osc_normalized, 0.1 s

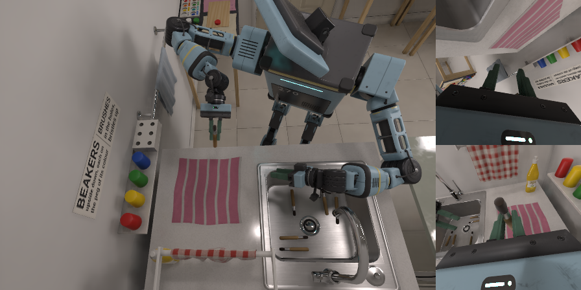R 501 -205 1186, 83 33 -45, 41 -91 10, 15. L 490 44 1063, 8 -87 -49, 73 -28 62, 38. Base. Camera 837 79 1975, -35 -29 -89, -46 88 -11

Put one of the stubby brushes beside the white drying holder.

[0.013, -0.085, 0.009, 0.013, 0.009, -0.093, 0.77, -0.005, 0.034, -0.052, 0.045, -0.072, -0.049, 0.31, 0.000, 0.000, 0.000]
